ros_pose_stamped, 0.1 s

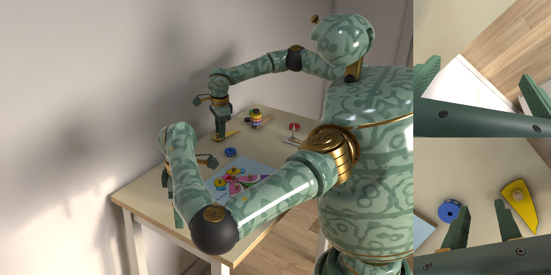R 617 -166 65, -1 0 -100, 74 -67 0, 35. L 442 343 126, 0 1 -100, -47 88 1, 110. Base. Camera -79 1041 826, 46 -74 -49, -85 -52 -3
right_pose: {position: {x: 0.6166, y: -0.1659, z: 0.0654}, orientation: {x: 0.914, y: 0.407, z: -0.005, w: 0.000}}
right_gripper: {position: 0.0348}
left_pose: {position: {x: 0.4423, y: 0.3427, z: 0.1256}, orientation: {x: 0.240, y: -0.971, z: -0.004, w: 0.000}}
left_gripper: {position: 0.1100}
base: {forward: 0.0000, left: 0.0000, turn_left: 0.000}

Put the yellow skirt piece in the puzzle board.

right_pose: {position: {x: 0.6438, y: -0.1994, z: 0.0587}, orientation: {x: 0.937, y: 0.350, z: -0.006, w: 0.004}}
